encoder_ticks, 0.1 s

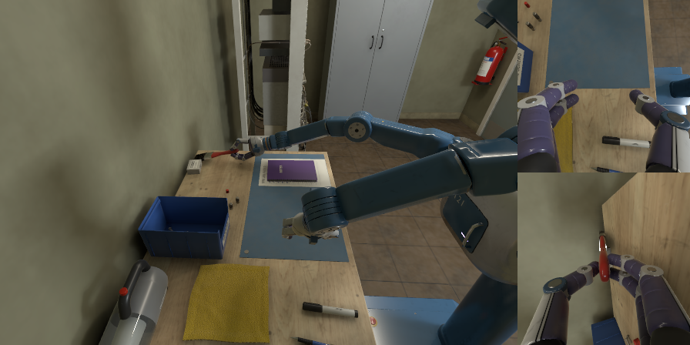R joints 104 25 40 114 -22 56, 883 -477 61, 96 -3 -27, -26 6 -96, 6, tips 0 -12 144, 12 12 146, -12 11 146. L joints 148 -4 83 -141 66 161, 598 76 147, 3 -53 -85, -100 5 -6, 74, tips 0 46 145, 12 -45 147, -12 -45 146. Torso joints 648. Camera 672 555 683, 8 -81 -58, -100 -7 -3
3234,2329,2498,3342,1802,2687,6,0,-12,144,12,12,146,-12,11,146,3729,2006,2989,438,2803,3885,74,0,46,145,12,-45,147,-12,-45,146,648

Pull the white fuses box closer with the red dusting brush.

3232,2329,2499,3302,1766,2709,0,0,19,124,12,-15,132,-12,-18,129,3729,2007,2990,438,2803,3885,74,0,46,145,12,-45,147,-12,-45,146,648
